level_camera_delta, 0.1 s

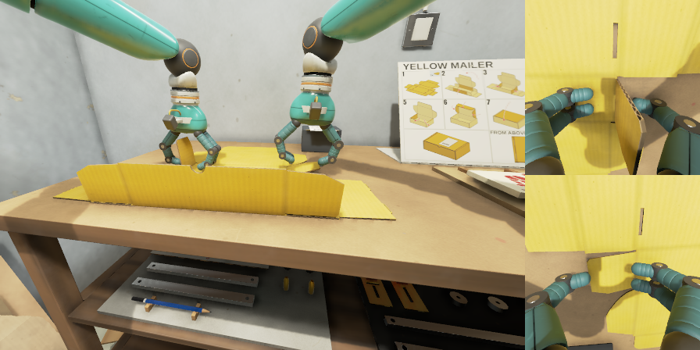R 94 130 434, -7 100 2, -99 -7 11, 51, tips 0 -37 132, 12 31 130, -12 31 130. L -177 152 475, -6 100 2, -99 -6 16, 47, tips 0 33 129, 12 -32 130, -12 -32 130. Base. Head 10 20. Camera 156, 0 34 94, 100 0 0

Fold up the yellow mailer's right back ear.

R486488502498499488485t500508497i500499500m500500500 L501509499499500501508t500501500i500493504m500493503 B500500500
